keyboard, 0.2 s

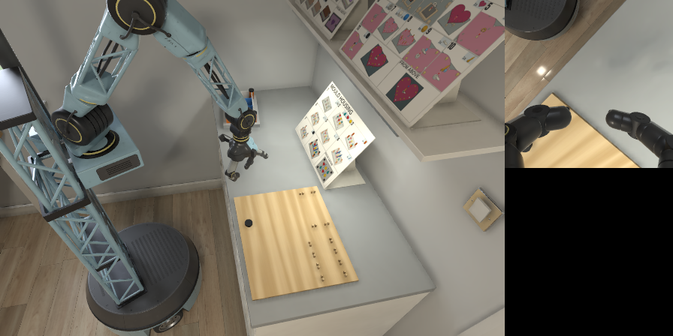R -33 873 833, 0 100 0, 60 0 80, 40, tips 0 -33 158, 30 125 157, 0 30 160, -30 124 157. Camera 966, 1 71 70, 100 -1 0

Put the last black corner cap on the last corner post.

> d6 f3 s47 q12
